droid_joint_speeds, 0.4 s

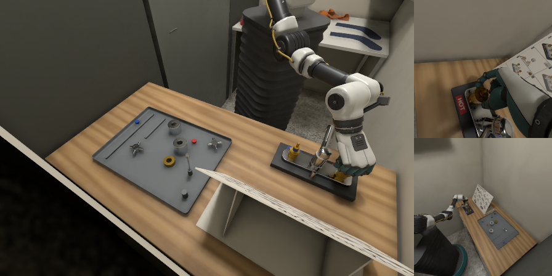R joints 43 0 53 -1 -59 12, 674 -221 79, 2 12 -99, 99 -16 0, 11, tips -4 28 124, 32 63 125, 6 45 69, -10 42 61, -22 41 56. Torso joints 448. Base. Camera 805 -705 589, -61 20 -76, 36 93 -4

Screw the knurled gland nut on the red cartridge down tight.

[0.00, 0.00, 0.00, 0.00, 0.00, 0.00, 0.98, 0.018, -0.010, 0.000, -0.011, 0.010, 0.001, 0.000, 0.000, 0.000, 0.000, 0.000, 0.000, 0.000, 0.000, 0.000, 0.000, 0.000, 0.000, 0.000]
